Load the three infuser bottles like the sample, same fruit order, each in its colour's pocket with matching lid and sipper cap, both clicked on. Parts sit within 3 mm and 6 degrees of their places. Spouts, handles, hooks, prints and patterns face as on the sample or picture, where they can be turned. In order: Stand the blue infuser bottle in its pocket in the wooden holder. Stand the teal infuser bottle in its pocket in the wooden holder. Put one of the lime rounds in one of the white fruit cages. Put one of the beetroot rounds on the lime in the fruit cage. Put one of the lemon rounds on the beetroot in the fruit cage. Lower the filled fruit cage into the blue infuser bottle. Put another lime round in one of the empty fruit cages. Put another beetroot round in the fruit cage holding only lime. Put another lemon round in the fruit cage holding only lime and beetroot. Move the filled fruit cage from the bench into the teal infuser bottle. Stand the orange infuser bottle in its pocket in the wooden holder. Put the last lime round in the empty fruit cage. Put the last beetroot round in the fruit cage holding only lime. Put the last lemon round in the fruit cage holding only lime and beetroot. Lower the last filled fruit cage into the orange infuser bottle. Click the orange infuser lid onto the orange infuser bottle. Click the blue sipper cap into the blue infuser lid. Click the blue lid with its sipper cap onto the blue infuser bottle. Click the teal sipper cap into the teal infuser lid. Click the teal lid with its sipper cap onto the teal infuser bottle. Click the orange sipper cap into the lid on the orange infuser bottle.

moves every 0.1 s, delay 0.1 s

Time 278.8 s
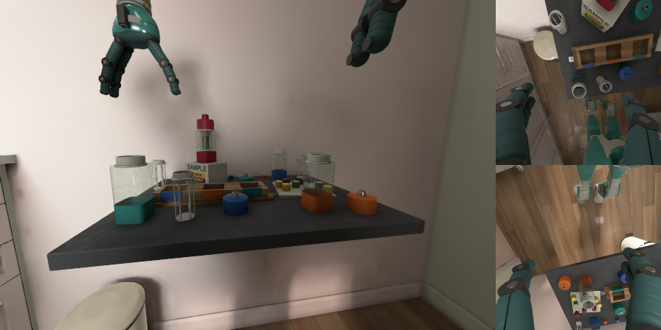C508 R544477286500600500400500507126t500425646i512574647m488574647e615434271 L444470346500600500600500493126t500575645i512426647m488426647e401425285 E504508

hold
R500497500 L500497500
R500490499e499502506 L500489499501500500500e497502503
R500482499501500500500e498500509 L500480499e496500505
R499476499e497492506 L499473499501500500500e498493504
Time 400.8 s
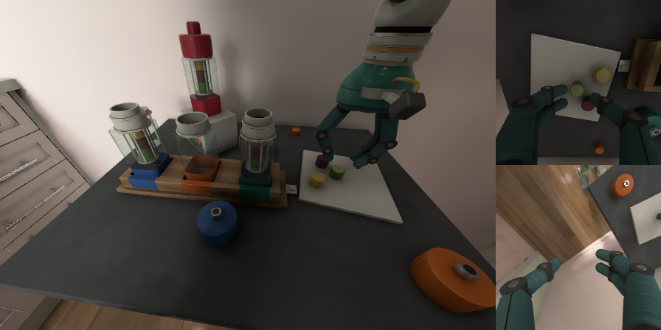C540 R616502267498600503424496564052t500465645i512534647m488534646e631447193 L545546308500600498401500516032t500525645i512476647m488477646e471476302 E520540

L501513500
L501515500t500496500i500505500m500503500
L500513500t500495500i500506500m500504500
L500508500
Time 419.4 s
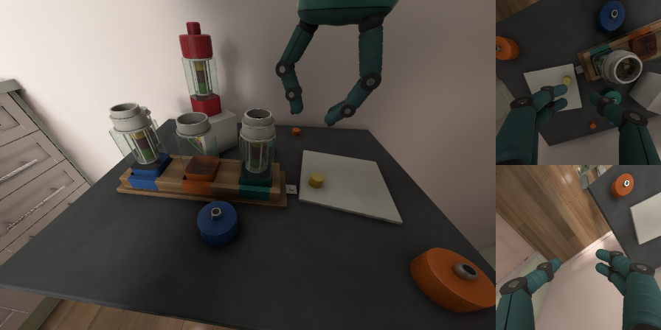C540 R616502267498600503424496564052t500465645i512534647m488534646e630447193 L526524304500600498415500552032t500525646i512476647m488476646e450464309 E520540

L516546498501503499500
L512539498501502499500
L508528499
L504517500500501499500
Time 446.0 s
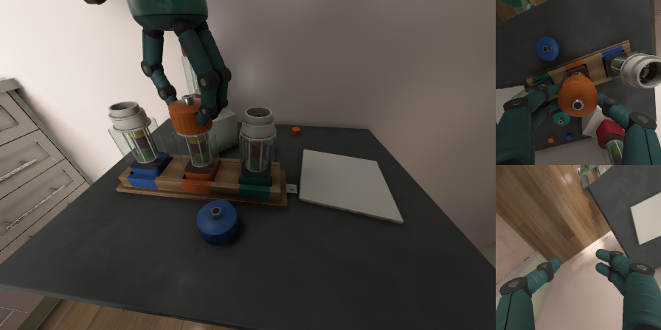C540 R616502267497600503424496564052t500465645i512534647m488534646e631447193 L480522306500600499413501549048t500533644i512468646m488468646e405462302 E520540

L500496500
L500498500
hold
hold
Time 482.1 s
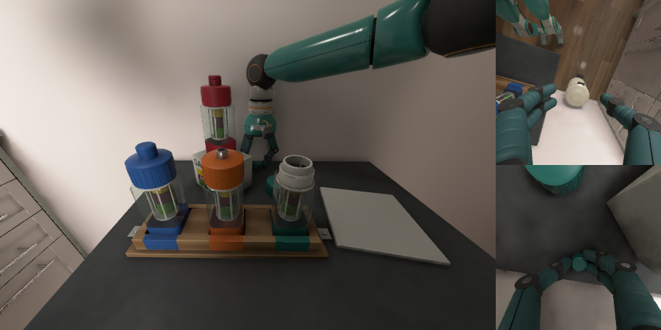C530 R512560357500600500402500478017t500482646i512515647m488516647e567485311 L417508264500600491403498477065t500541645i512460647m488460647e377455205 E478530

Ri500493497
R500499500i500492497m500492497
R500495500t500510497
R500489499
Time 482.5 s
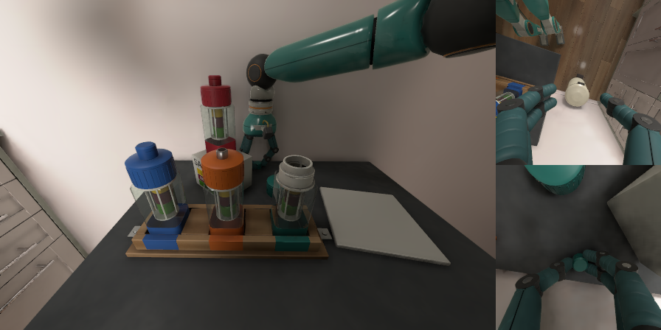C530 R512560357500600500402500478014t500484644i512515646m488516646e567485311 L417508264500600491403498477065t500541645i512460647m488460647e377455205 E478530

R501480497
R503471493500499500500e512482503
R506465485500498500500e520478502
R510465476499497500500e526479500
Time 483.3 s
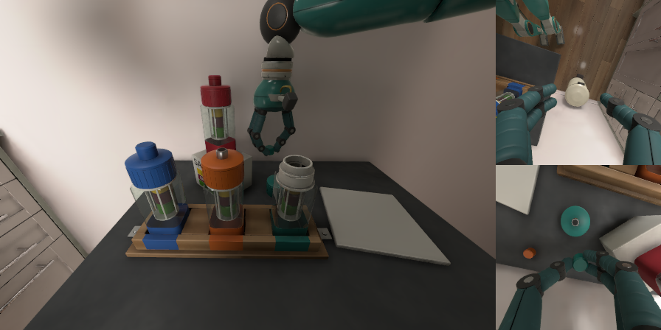C530 R518540340500600500404500472014t500484645i512515646m488516646e584473310 L417508264500600491403498477065t500541645i512460647m488460647e377455205 E478530

R511509471
R506511482499499500500
R503511492
R500508498
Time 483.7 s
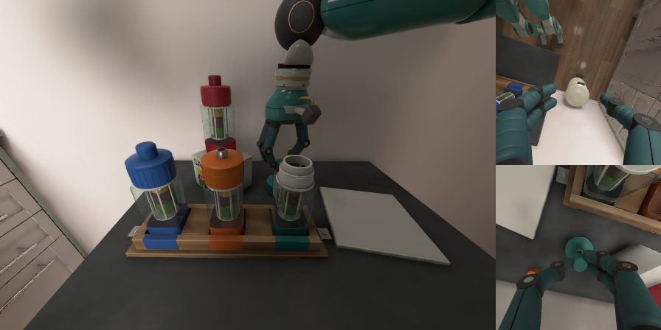C530 R522544329500600500405500470014t500484645i512515646m488516646e592474307 L417508264500600491403498477065t500541645i512460647m488460647e377455205 E478530

R500505500
hold
R500500500
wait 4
R500503500
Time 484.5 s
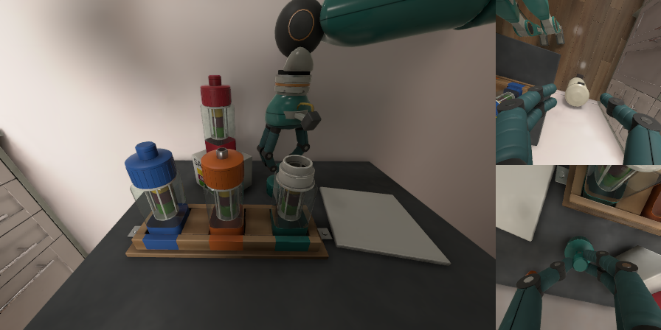C530 R523546329500600500405500470014t500484645i512515646m488516646e592475307 L417508264500600491403498477065t500541645i512460647m488460647e377455205 E478530

R500506501
R500509501
R500509500
R500509500
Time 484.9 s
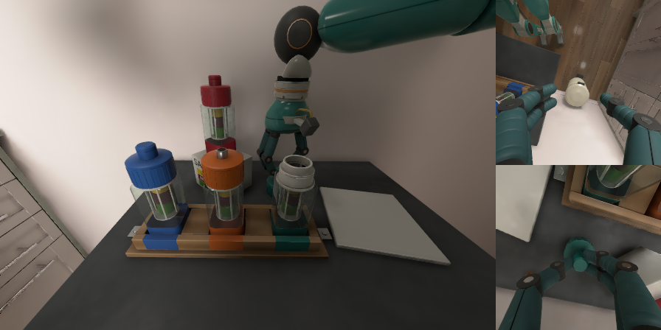C530 R523548329500600500405500470014t500484645i512515646m488516646e592476307 L417508264500600491403498477065t500541645i512460647m488460647e377455205 E478530

R500507500
R500504500
hold
hold
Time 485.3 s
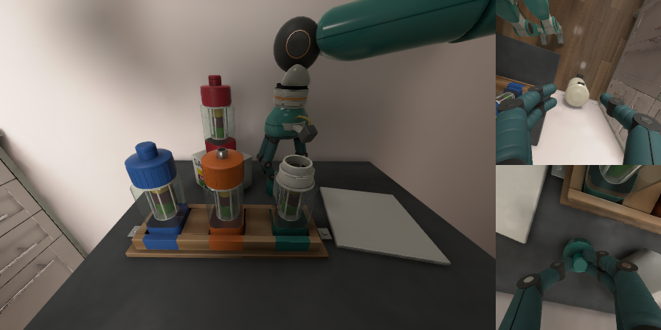C530 R522551329500600500405500470014t500484645i512515646m488516646e592478307 L417508264500600491403498477065t500541645i512460647m488460647e377455205 E478530

R500501500t500507497i500494498m500494498
Rt500502499i500498499m500498499
R500501500t500499500i500501500m500501500
Rt500498500i500502500m500502500
Rt500497500i500503500m500503500
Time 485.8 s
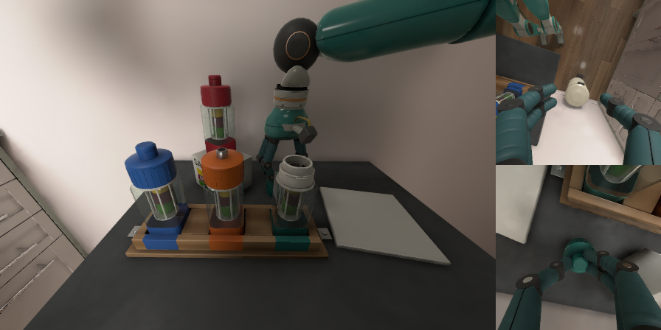C530 R523551329500600500405500470017t500483645i512516647m488518646e592478307 L417508264500600491403498477065t500541645i512460647m488460647e377455205 E478530

Rt500497500i500504500m500504500
hold
R500499500t500497500i500503500m500501500
R500496500i500502500
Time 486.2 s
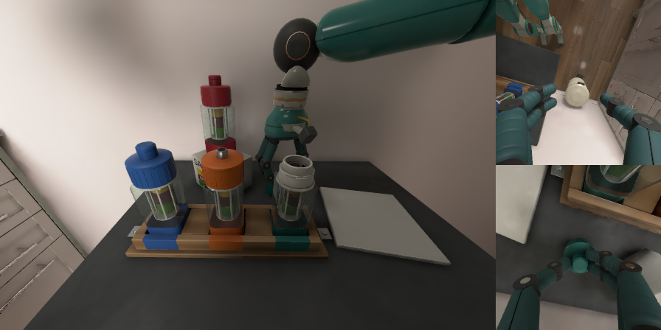C530 R523551329500600500405500470024t500480645i512519647m488521646e592478307 L417508264500600491403498477065t500541645i512460647m488460647e377455205 E478530

R501493500t500504500i500495500m500496500
R501491501i500495500
R501491501i500495500m500496500
R500492501t500504500i500495500m500496500
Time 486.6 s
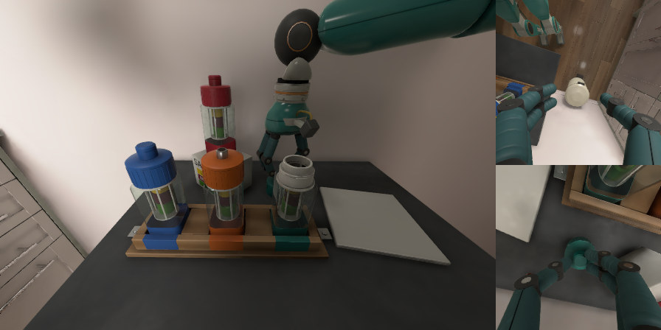C530 R523548329500600500405500470018t500482645i512517647m488518646e592476307 L417508264500600491403498477065t500541645i512460647m488460647e377455205 E478530

R500494501t500504500i500495500m500496500
R500497500t500504500i500495500m500496500
Rt500504500i500495500m500496500
R500502500t500504500i500495500m500496500
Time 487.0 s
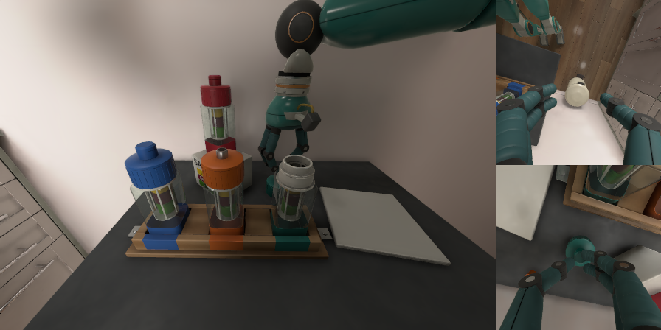C530 R523546329500600500405500470009t500487645i512511647m488514646e592475307 L417508264500600491403498477065t500541645i512460647m488460647e377455205 E478530

R500504500t500504500i500495500m500496500
R500508500t500504500i500495500m500496500
R500510500t500504500i500496500m500496500
R501511500t500504500m500496500e498502501
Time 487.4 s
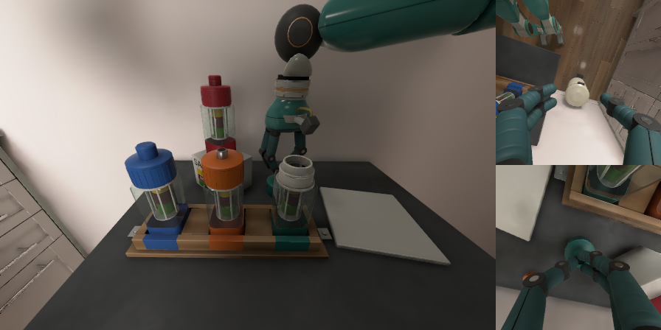C530 R522547329500600500405499470000t500491645i512505646m488509646e592476307 L417508263500600492403498477065t500541645i512460647m488460647e377455205 E478530

R502513501t500499500m500497501
R503514501m500497501
Rt500503499m500500501
R504511501t500507497i500498499m500498499
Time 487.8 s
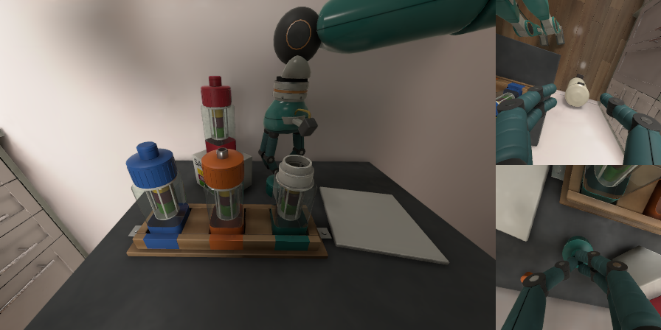C530 R522548330499600500405499470000t500490645i512503646m488506646e592476308 L417508264500600491403498477065t500541645i512460647m488460647e377455206 E478530

R504506501
R504501501t500507498
R502497501t500505499i500499500m500499500
R501495500t500497500i500506501m500505501
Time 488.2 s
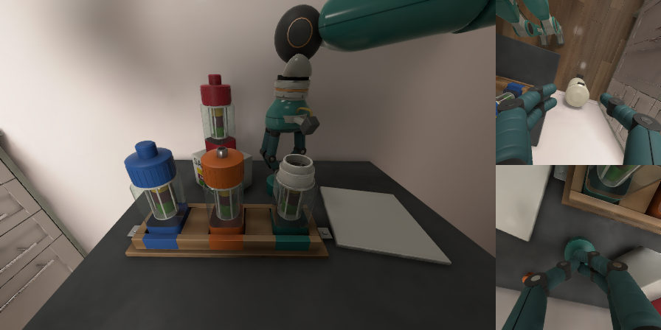C530 R523547329500600500405500470000t500494644i512503645m488506645e592475308 L417508264500600491403498477065t500541645i512460647m488460647e377455206 E478530

Rt500487501i500514501m500512501
R500498500t500484501i500516501m500515501
Rt500487501i500514501
R500501500
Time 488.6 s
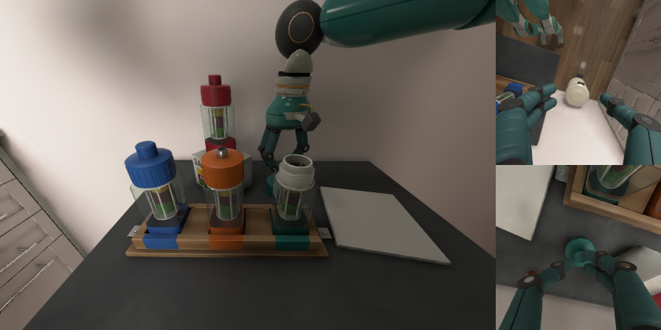C530 R523546330500600500405500470017t500482645i512516646m488517646e592475307 L417508264500600492403498477065t500541645i512460647m488460647e377455205 E478530

Rt500497500
R500502499
R500503500
R500506500
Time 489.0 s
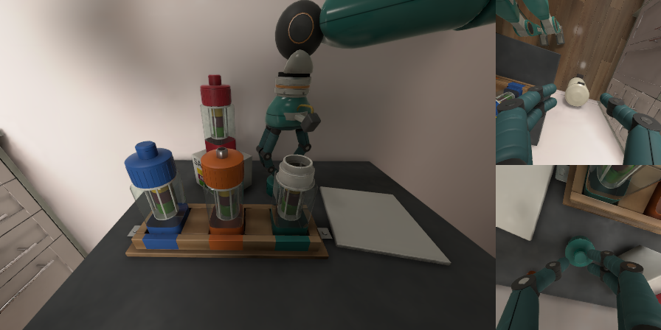C530 R523546329500600500405500470027t500478646i512521647m488521646e592475307 L417508264500600492403498477065t500541645i512460647m488460647e377455205 E478530

R500509500
R499511500
R499510500t500505500i500494500m500495500
R500507500
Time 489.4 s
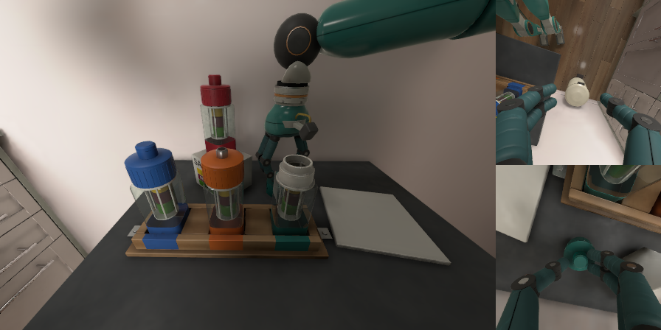C530 R523550329500600500405500470027t500478646i512521647m488521646e592477307 L417508264500600491403498477065t500541645i512460647m488460647e377455205 E478530

Rt500505500i500494500
Rt500505500i500494500m500495500
Rt500501500i500494500m500495500
R500501500t500502499i500498499m500499500
R500500500t500506497i500496497m500497498
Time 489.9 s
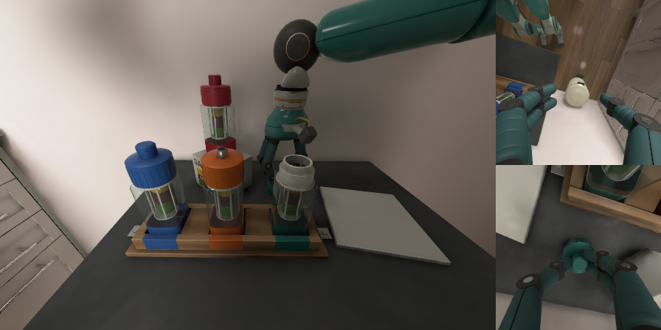C530 R523551329500600500405500470017t500482646i512515648m488516647e592477307 L417508264500600492403498477065t500541645i512460647m488460647e377455205 E478530

R500497500t500511496i500494497m500495498
R500494500t500512495i500492497m500493497
R500495500t500511496
R500497500i500491497m500492497
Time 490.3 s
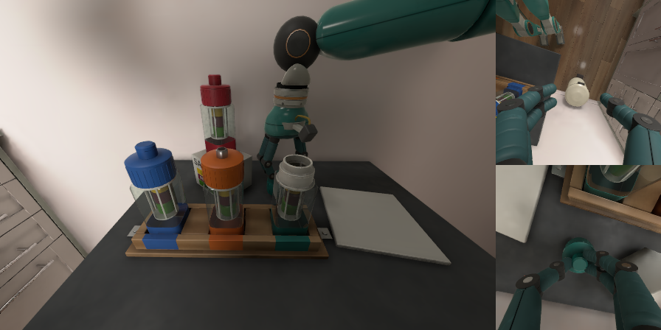C530 R523550329500600500405500470015t500484645i512515647m488516646e592477307 L417508264500600491403498477065t500541645i512460647m488460647e377455205 E478530

hold
hold
hold
R500495499
R500488497
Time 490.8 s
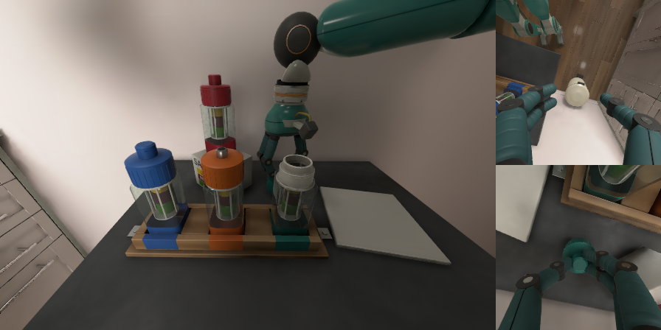C530 R523549329500600500405500470014t500484645i512515647m488515646e592476307 L417508264500600491403498477065t500541645i512460647m488460647e377455205 E478530

R500477494
R500467492
R500459490
R500453488e505474498
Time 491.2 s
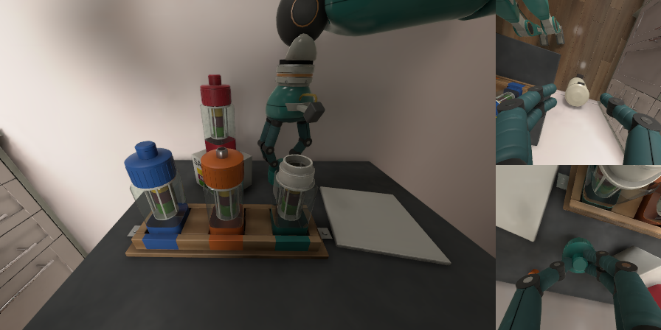C530 R523540327500600500405500470014t500484645i512515647m488515646e593472307 L417508264500600491403498477065t500541645i512460647m488460647e377455205 E478530

R499451485500500501500
R499453482
R499458475
R499463468499500500500
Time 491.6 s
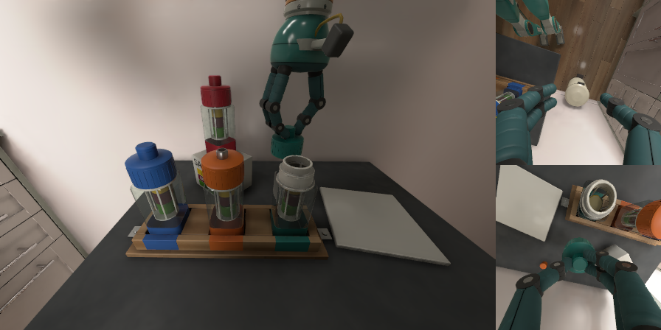C530 R522520320499600500405499470014t500484645i512515647m488515646e596462306 L417508264500600491403498477065t500541645i512460647m488460647e377455205 E478530

R498472462
R498482460499500501500
R499496468
R499507479
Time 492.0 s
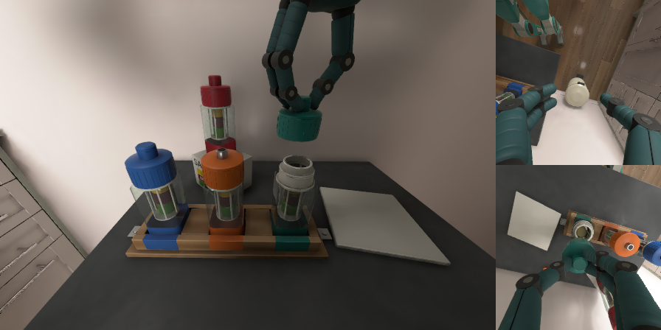C530 R521507305498600500405498470014t500484645i512515647m488515646e596455305 L417508264500600491403498477065t500541645i512460647m488460647e377455205 E478530

R499511489
R500509497e500500500
R500505499
hold
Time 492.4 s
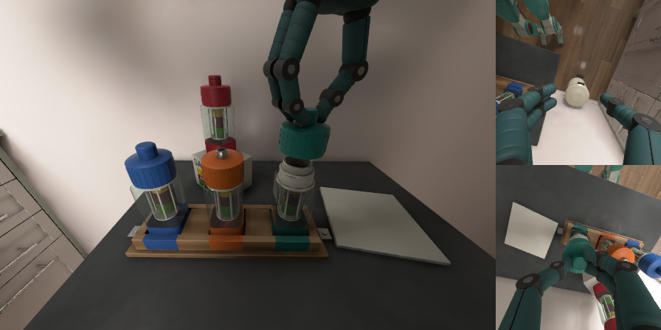C530 R521510299498600500405498470014t500484645i512515647m488515646e596456305 L417508264500600491403498477065t500541645i512460647m488460647e377455205 E478530

hold
R500500501
hold
hold
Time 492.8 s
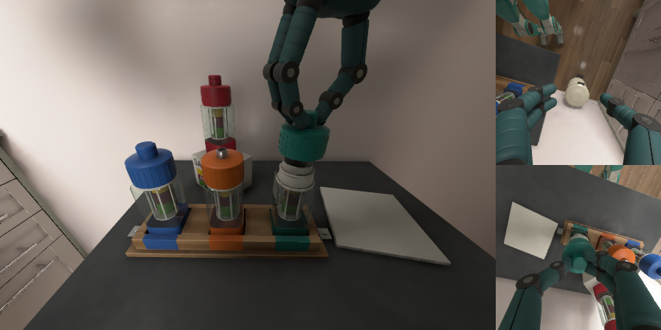C530 R521511299498600499405498470014t500484645i512515647m488515646e596456305 L417508264500600491403498477065t500541645i512460647m488460647e377455205 E478530

hold
R500503500
R500506500
R499508500
R499509500
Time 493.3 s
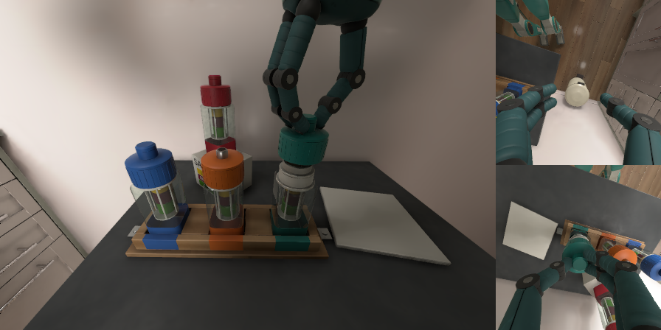C530 R521512299498600499405498470014t500484645i512515647m488515646e596456305 L417508264500600491403498477065t500541645i512460647m488460647e377455205 E478530

R500510500
R500510500
R500510500
R500509500
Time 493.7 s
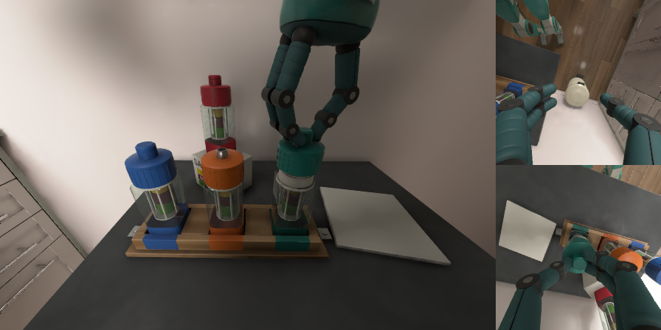C530 R521516299498600499405498470014t500484645i512515647m488515646e596459306 L417508264500600491403498477065t500541645i512460647m488460647e377455205 E478530

R500508500
R500507500
hold
hold
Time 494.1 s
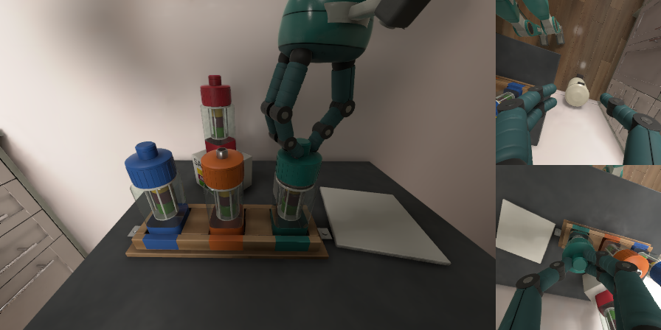C530 R521520299498600499405498470014t500484645i512515647m488515646e596461306 L417508264500600491403498477065t500541645i512460647m488460647e377455205 E478530

hold
R500502500
R500505500
R500507500
R500508500
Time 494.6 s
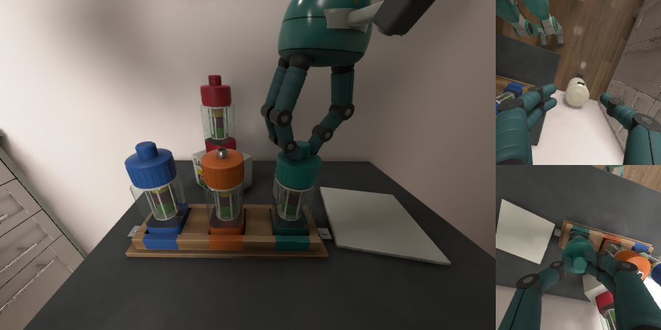C530 R521521299498600499405498470014t500484645i512515647m488515646e596461306 L417508264500600491403498477065t500541645i512460647m488460647e377455205 E478530

R500510500
R500512501
R500512500
hold
R500510500
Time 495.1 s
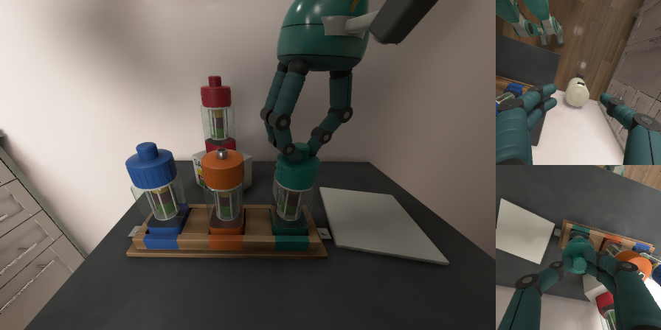C530 R521521299498600500405498470014t500484644i512514646m488515646e596462306 L417508264500600491403498477065t500541645i512460647m488460647e377455206 E478530

R500507500
R500503500
R501499500
R501496500
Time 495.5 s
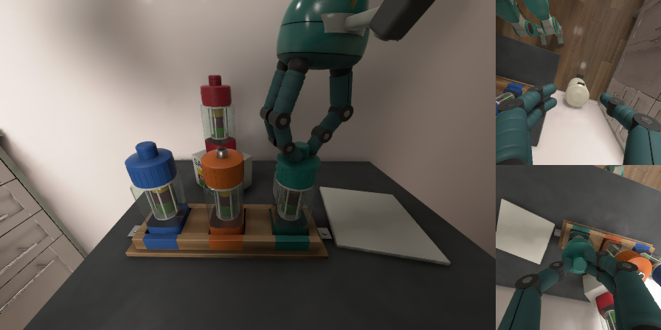C530 R521521299498600499405498470014t500484644i512514646m488515646e596462306 L417508264500600491403498477065t500541645i512460647m488460647e377455206 E478530

R500494500
R500494500
R500496500
hold
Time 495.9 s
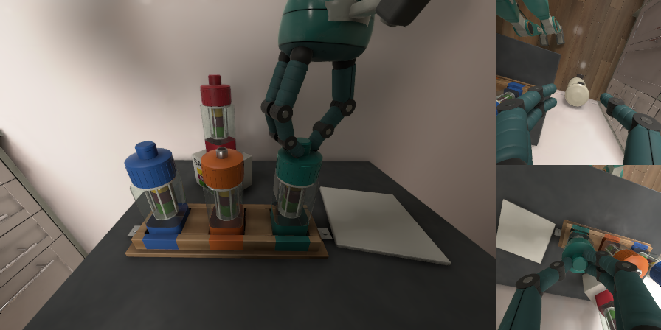C530 R521519299498600500405498470014t500484645i512514646m488515646e596461306 L417508264500600492403498477065t500541645i512460647m488460647e377455205 E478530

hold
hold
R499501500499501501500
R498503500498503503500
R499504500498502502500
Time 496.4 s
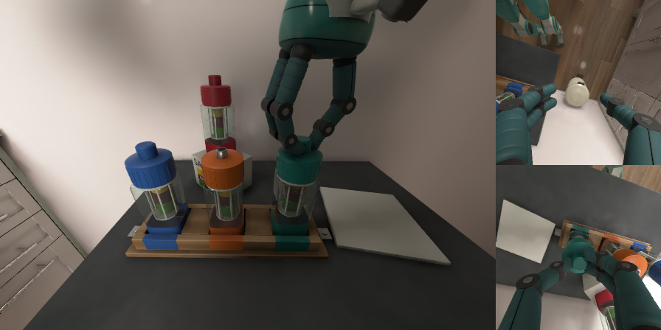C530 R521519299497600499404497471014t500484645i512514646m488515646e596461306 L417508264500600492403498477065t500541645i512460647m488460647e377455205 E478530

R499504500
R499503499
R500502499t500508497i500493497m500495498
Rt500503499i500498499m500498499
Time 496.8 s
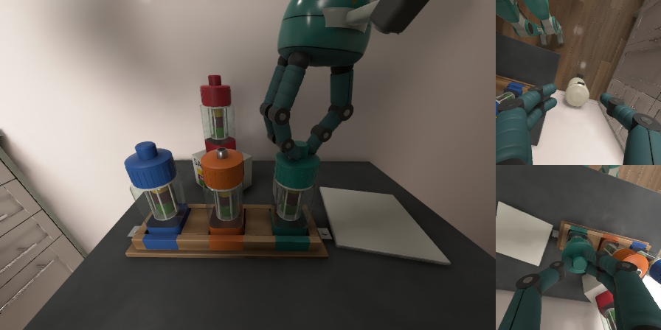C530 R520521299496600497404495472015t500484645i512515647m488515646e597462305 L417508264500600491403498477065t500541645i512460647m488460647e377455205 E478530

R500500500t500499500i500501500m500501500
Rt500498500i500502500m500502500
Rt500496500i500503500m500503500
Rt500496500i500504500m500504500
Rt500494500i500506500m500505500
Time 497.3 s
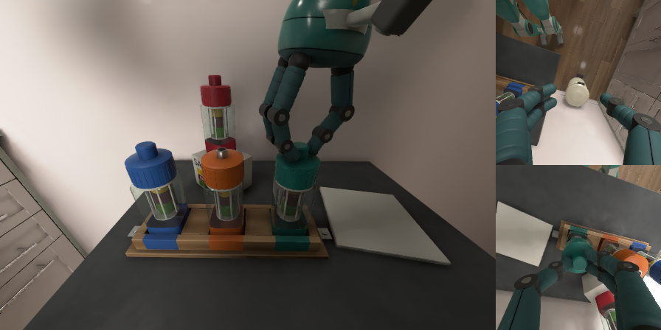C530 R520521299496600497404495472019t500481645i512517647m488518646e597462305 L417508264500600491403498477065t500541645i512460647m488460647e377455205 E478530

Rt500496500
R500500500t500502500i500496499m500498500
Rm500496500
Rt500504500i500494500
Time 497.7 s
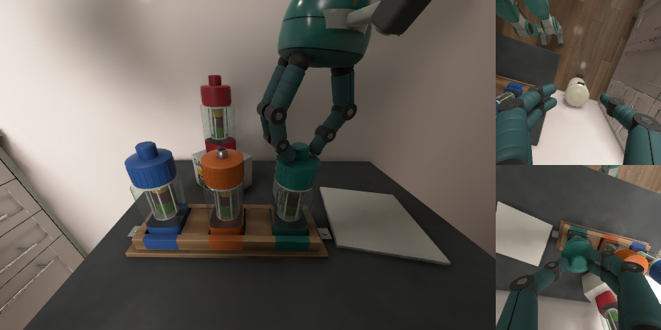C530 R520521299495600497404495472028t500477645i512521647m488522646e597462305 L417508264500600491403498477065t500541645i512460647m488460647e377455205 E478530

Rt500504500i500495500m500495500
Rt500504500i500496500m500496500
Rt500504500i500499500m500496500
Rt500499500m500495500
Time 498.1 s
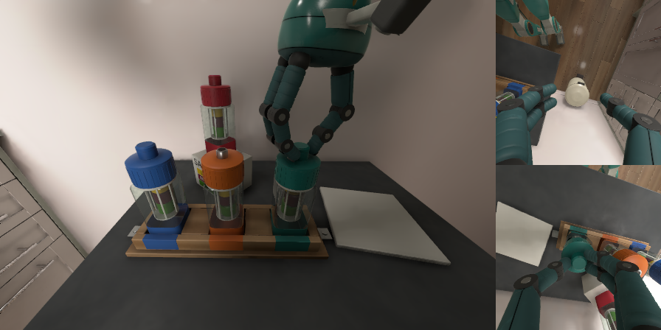C530 R520521299495600497404495472018t500481645i512516647m488516646e597462305 L417508264500600491403498477065t500541645i512460647m488460647e377455205 E478530

Rt500501499i500498499m500499499
Rt500506498i500494498m500497499
Rt500509497i500493498m500496498
Rt500507498i500494499m500496499
Rt500507497i500494498m500495498
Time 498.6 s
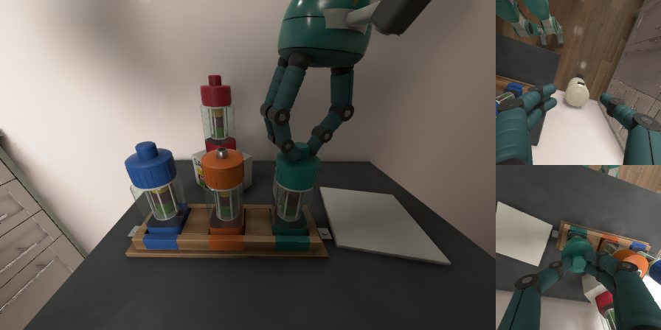C530 R520521299495600497404495472016t500482645i512515647m488515646e597462305 L417508264500600491403498477065t500541645i512460647m488460647e377455205 E478530

hold
R500499500t500508497
R500497500i500494498
R500496500
R500497500
hold
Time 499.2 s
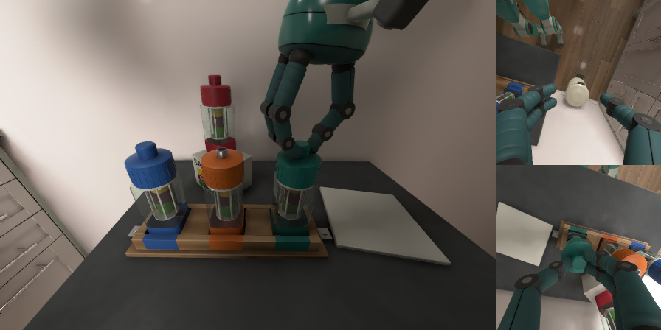C530 R520520299495600497404495472015t500483645i512515647m488515646e597461305 L417508264500600491403498477065t500541645i512460647m488460647e377455205 E478530

Rm500495498
Ri500493497
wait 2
R500500501498501502500t500509497m500494498
R499501502496503504500
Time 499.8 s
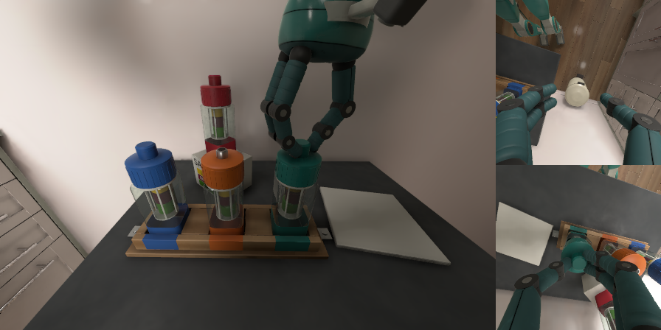C530 R520520299495600497404495472015t500483645i512514646m488514646e597461305 L417508264500600491403498477065t500541645i512460647m488460647e377455205 E478530

R500501502
R500501501499501501500i500492498
R500501500
R500502499t500507498i500493498m500495499
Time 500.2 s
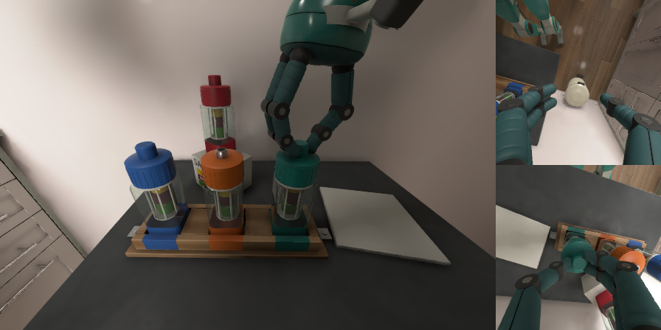C530 R520520299492599494404490475015t500483645i512515646m488514646e599462304 L417508264500600491403498477065t500541645i512460647m488460647e377455205 E478530

R500501499t500503499i500497499m500498499
R500499500t500499500i500501500m500501500
Rt500498500i500502500m500502500
Rt500497500i500503500m500503500
Rt500496500i500504500m500504500
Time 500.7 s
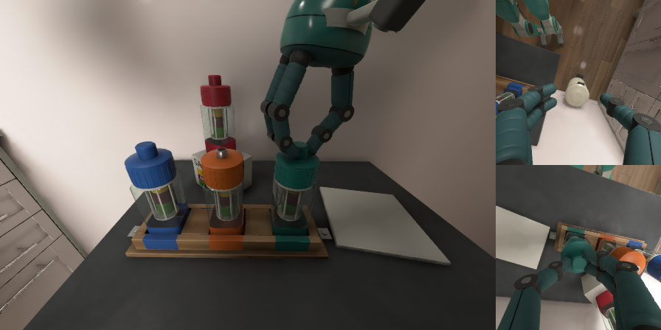C530 R520520299492599494404490475018t500481645i512516647m488516647e599462304 L417508264500600491403498477065t500541645i512460647m488460647e377455205 E478530

Rt500495500i500506499m500506500
Rt500497500
Rt500502500i500496500m500497500
Rt500504500i500496500
